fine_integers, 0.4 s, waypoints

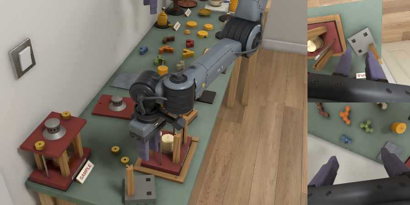R 218 -326 261, 0 0 -100, 0 100 0, 94. L 449 436 172, 0 0 -100, 81 59 0, 32. Base. Camera 639 1112 869, -23 -76 -60, -96 29 0
21781,-32570,26080,2,31414,7,9400,44938,43611,17169,-14254,-27935,-33,3234,0,0,0

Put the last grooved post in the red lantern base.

21794,-32572,26078,1,31416,1,9400,50108,44693,16744,-23459,-20858,-59,3234,2,6,-4
